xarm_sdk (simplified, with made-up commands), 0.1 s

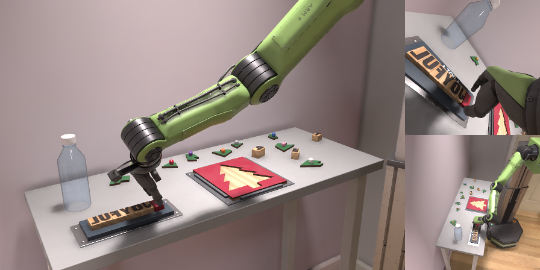R 316 -549 47, -34 12 -93, -38 -93 2, 24, tips 15 20 124, 16 74 126, 6 43 74, -10 40 66. Base. Camera 905 67 491, -74 -58 -33, -61 79 -3
arm.set_servo_cartesian([315.8, -548.8, 47.0, 179.0, 21.0, -22.5])
arm.set_gripper_position(213)
arm.move_thumb(15.4, 19.7, 124.3)
arm.move_index(15.6, 74.4, 125.5)
arm.move_middle(6.2, 43.2, 74.0)
arm.move_ring(-10.3, 40.4, 65.9)
base.move(0.0, 0.0, 0.0)

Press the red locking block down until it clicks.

arm.set_servo_cartesian([311.7, -550.9, 46.8, 178.6, 21.7, -23.1])
arm.set_gripper_position(64)
arm.move_thumb(15.3, 31.0, 124.3)
arm.move_index(15.5, 63.2, 125.5)
arm.move_middle(6.2, 43.3, 74.1)
arm.move_ring(-10.3, 40.3, 66.1)
